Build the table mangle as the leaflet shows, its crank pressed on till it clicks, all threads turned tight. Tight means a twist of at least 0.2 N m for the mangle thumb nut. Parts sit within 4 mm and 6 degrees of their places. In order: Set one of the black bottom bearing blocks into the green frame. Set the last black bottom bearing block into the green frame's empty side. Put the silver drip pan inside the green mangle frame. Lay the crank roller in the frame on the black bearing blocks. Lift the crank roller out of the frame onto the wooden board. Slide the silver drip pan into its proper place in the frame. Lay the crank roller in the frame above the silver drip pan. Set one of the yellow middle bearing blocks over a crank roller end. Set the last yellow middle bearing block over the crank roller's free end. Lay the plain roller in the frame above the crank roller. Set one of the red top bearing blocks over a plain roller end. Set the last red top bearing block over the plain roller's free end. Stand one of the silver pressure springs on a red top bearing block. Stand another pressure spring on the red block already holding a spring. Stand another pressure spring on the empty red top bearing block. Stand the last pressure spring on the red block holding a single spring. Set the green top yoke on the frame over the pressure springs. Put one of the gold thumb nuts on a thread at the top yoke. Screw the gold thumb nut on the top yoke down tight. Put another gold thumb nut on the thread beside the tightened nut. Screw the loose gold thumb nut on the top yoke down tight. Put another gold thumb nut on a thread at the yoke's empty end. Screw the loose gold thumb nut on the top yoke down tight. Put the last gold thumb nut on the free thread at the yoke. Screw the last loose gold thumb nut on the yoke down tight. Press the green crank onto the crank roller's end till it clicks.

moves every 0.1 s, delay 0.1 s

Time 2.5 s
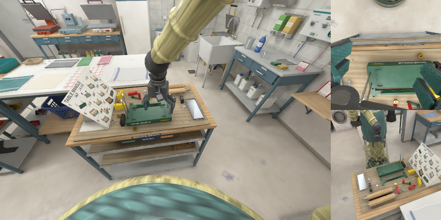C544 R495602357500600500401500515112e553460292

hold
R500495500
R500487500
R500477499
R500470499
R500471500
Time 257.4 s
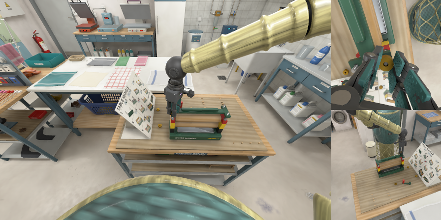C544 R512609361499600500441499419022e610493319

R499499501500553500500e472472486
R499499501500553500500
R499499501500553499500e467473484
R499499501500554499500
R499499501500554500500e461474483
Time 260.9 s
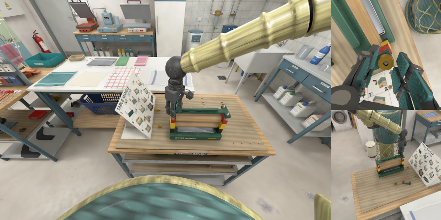C544 R512609361500600500440500420034e610494319

R500501500500447500500
R500500500500447500500e516525510
R499500500501447500500
R499500500501447500500e513524509
R500500499500447500500
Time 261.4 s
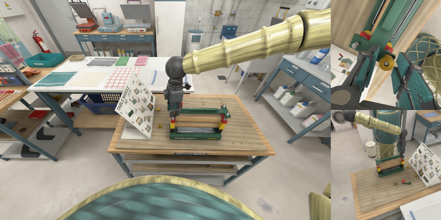C544 R512609361499600500534500406034e619507324

R500501500500447500500e510523508
R500500500500447500500e509522507
R500500500500448500500e509521506
R499500500501447500500e507520506
R499500500501451500500
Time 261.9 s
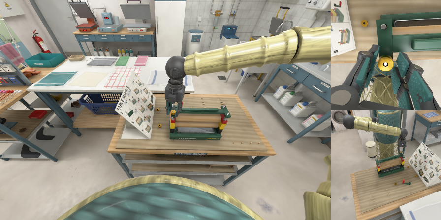C544 R512609361499600500597501477034e624519329

R500500499500469499500
Re501505502
R499500500500498500500
hold
hold
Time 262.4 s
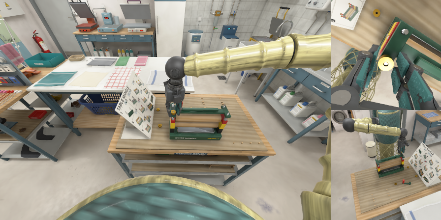C544 R512609361500600500597500524034e626524330

R500500500500522500481
R500500500500544500500e495484495
R499499499500553500500
R500500499500554500500e493481494
R499500499500553500500
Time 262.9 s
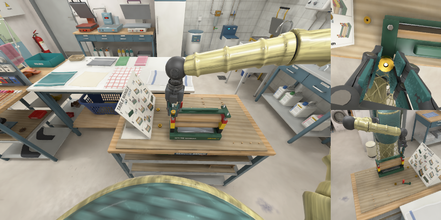C544 R512609361500600500596501473024e624518328

R499500499499553500500e491479493
R499500499499553500500e490480493
R499500500500553500500
R499499500500553500500e487477492
R498499500500553500500
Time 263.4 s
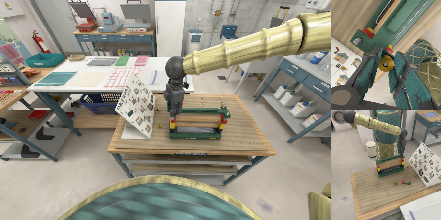C544 R512609361500600500531500405023e618507324

R498499500500553500500e484476491
R499499501500553500500
R499499501500553500500e480474489
R499499501500553500500
R499499501500553500504e476472487
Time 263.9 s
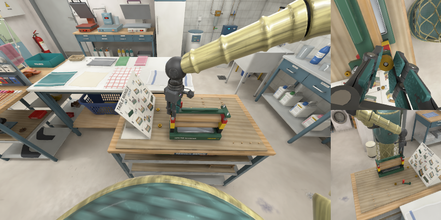C544 R512609361500600500437500422022e610494319

R499499501500553500500
R499499501500553500500e471473485
R499499501500554500500
R499499501500554500500e465473484
R499499500500553500500
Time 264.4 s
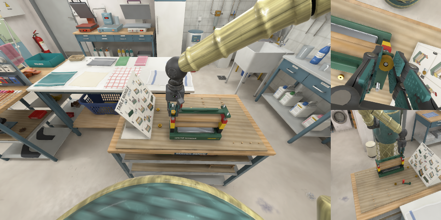C544 R512609361499600500400499510022e595479311

R499499500500553500500e461476483
R499499500499553500500
R499499500499553500500
R499499500500552499500e454482482
R498499500500552499500
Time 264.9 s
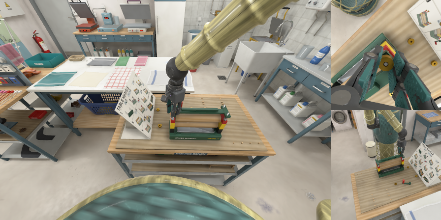C544 R512610361499600500454500589022e575467301

R499499500499553500500
R499499500499553500500e454490483
R498499500499549499500
R498499500500531499500e473497490
hold
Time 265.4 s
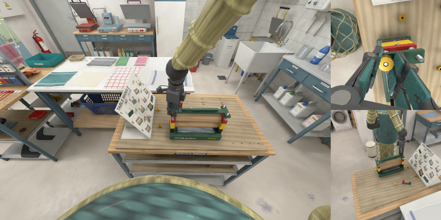C544 R512610361499600500547500588022e551460292

R499499500500501500500
hold
R499499500500496500512
R499499500500477500500
R499499500500457500500
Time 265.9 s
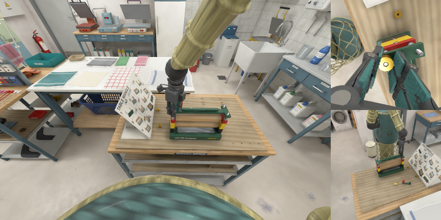C544 R512609361500600500554500584022e550460291

R500500500500448500500e544509517
R500501500500447500500
R500500500501447500500e547514519
R500500500501447500500
R500500500500448500500
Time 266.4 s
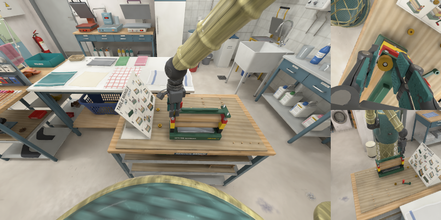C544 R512609361500600500468500595034e571465300

R500501500500448500500e543523518
R500500500500447500500
R501500500500447500500e540527518
R500500500500448500500
R499501500500448500500e533528517
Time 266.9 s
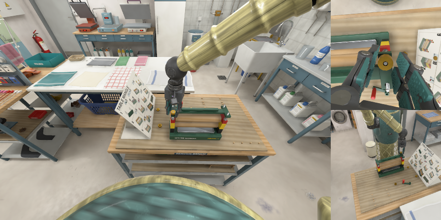C544 R512609361500600500403500525034e593477310

R499500500500447500500
R500500500500447500500e528529515
R500500499501447500500e526529514
R500500499501448500500
R499500500500447500500e520527512
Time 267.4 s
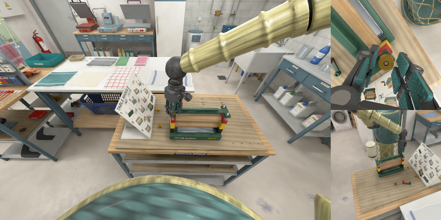C544 R512609361500600500425500433034e609492318

R499500500500447499500
R500501500500447500500e516526511
R500500500500447500500e517527510
R500500500500448500500
R500500500500448500500e512523508
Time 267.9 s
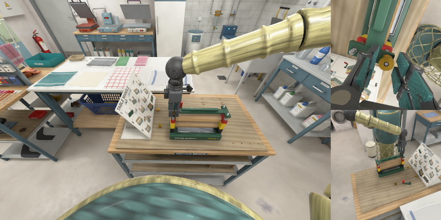C544 R512609361500600500515500401034e618506324

R499500499501447500500
R499501499501447500500e510522508
R500500500500447500500
R500500500500447500500e508522507
R499500500500447500500
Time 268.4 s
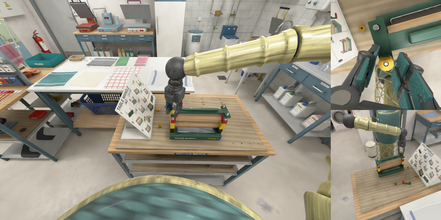C544 R512610361499600500590501457034e624518328

R499501500500451500500e505518506
R500500500500469500500
hold
hold
hold
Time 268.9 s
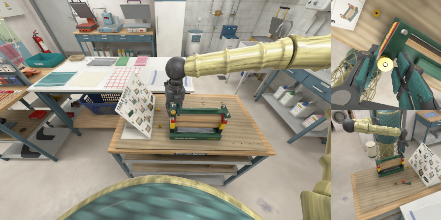C544 R512610361499600500597501523034e626525330

R499500500500522500481e497494498
R499500500500544500500e494486496
R500499500500553500500e493481494
R499499500500554500500e492480494
R499499500500554500500
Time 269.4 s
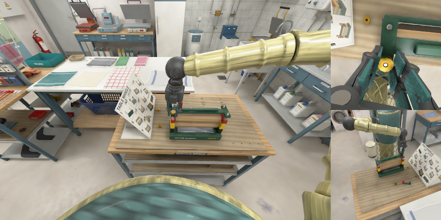C544 R512610361499600500596501472024e624520329

R499499500500553500500e490478493
R499499500500553500500e490480493
R499499500500553500500
R498499500500554500500e486476492
R498499500500556500500
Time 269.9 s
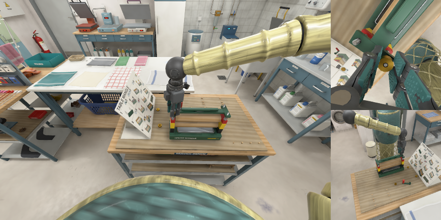C544 R512610361499600500529500404024e619508325

R498498501499556500500e484474490
R498498501499556500500e483475490
R498498501500556500500
R498498501500557500500e478471487
R498498501500557500500
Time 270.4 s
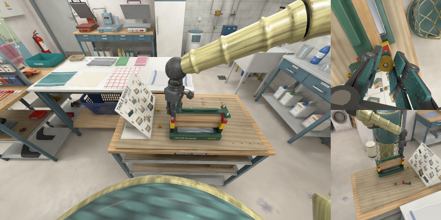C544 R512610361500600500432500427024e609494319

R499498501500556500500e472470485
R499498501500556500500
R499498501500556500500e466471483
R499498501500556500500e464472482
R499498501500556500500e460473481
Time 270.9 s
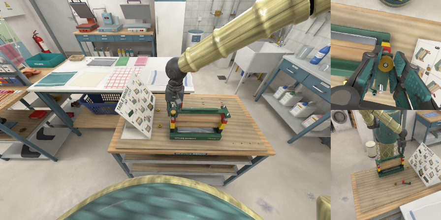C544 R512610361499600499403499522024e595479311

R499498501500550499500e461476482
R499498501500540499500
R499498501500534499500e471485487
R500498501500532499500
R500498501500526499500
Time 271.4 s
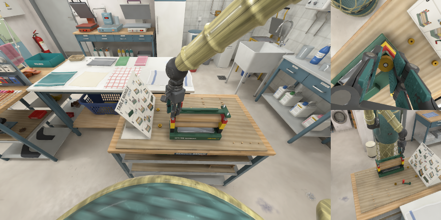C544 R512610361499600500452500588024e577468303

R499498500501518500500
R499498500500513500500e491496495
R499498501500511500500
R499498501500510500504
R499498500500511500500
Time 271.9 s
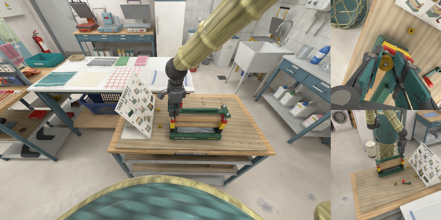C544 R512610361500600500484500599022e569465299

R499498500500511500500
R500500500500500500500
hold
hold
hold
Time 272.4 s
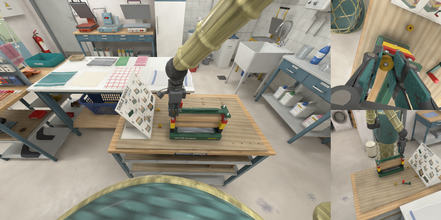C544 R512610361500600500492500600022e566464298

hold
R500500500500499500524
hold
hold
hold
hold
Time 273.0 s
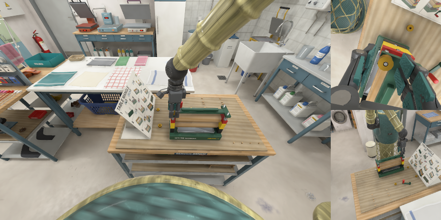C544 R512610361500600500492500600046e566464298

hold
R499489500500499500500
R499478500500495500500e514495490
R496472502500480500500e527500495
R494474506500464500500e535508505
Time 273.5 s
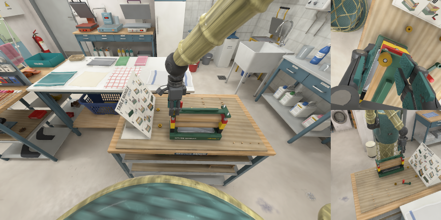C544 R512604361500600500485500599046e569463296

R491483510500454500500e537516516
R490493510500450500500e534522524
R489499510500450500500e530526527
R488500510500449500500e527528528
R488501510500449500500e523529528
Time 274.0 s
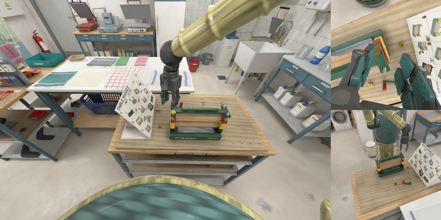C544 R507597366500600500414500552046e587471305

R489501510500449500500e521529527
R489502509500449500500e518530526
R488501510500450501500e516530524
R488501509500450501500e513530523
R489501510500449500500e511529522
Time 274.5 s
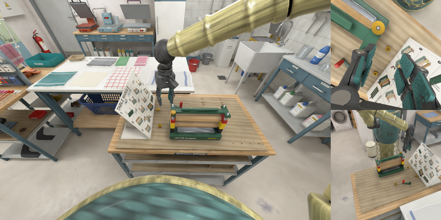C544 R500598371500600499408500460046e597487319

R489502509500449500500e508529521
R489502509500449500500e506528520
R489503509501449500500e504528520
R489506510501450500500e502528519
R489515509500453500500e500530520
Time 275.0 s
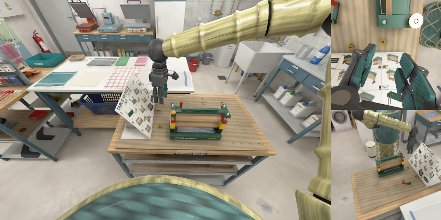C544 R494599376500600500479500402046e601503331

R490524507500459500500e498530519
R494534504500475500500e498526516
R498542501e497522513
R500545500500499501500e497520512
R500545500e496519511
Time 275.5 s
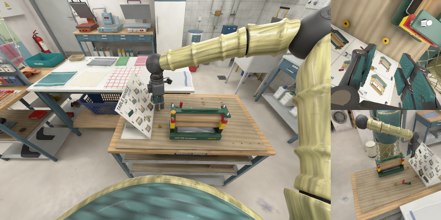C544 R491616378500600500528500404046e599518340

R500545500e495520511
R500544499e494521511
R500543499e494522511
R500542499e494521510
R500534500e494517508
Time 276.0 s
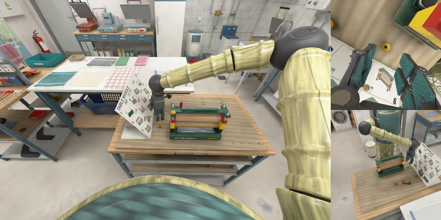C544 R491640378500600499527499404046e596529346

R499525500e495513506
R499512500e498507503
Re500503501
hold
hold
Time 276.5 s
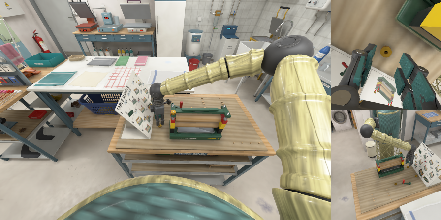C544 R491649378500600500528500404046e594535349

hold
R500508500500500500503
R501517500
R501524500e496512505
R501526501e496515506
R501523500e496514505
